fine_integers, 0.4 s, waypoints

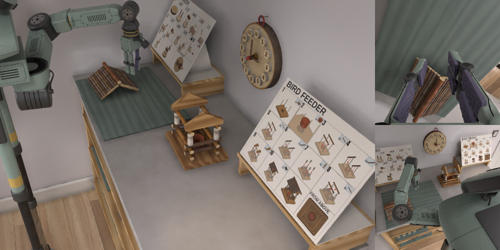R 639 195 170, 1 0 -100, -84 -54 -1, 34. Base. Camera 233 -1357 982, 32 76 -57, 92 -38 1
63918,19469,17047,-27527,15010,-77,3356,0,0,0

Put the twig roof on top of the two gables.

58048,34322,12257,-23859,20454,55,3356,-1,8,0
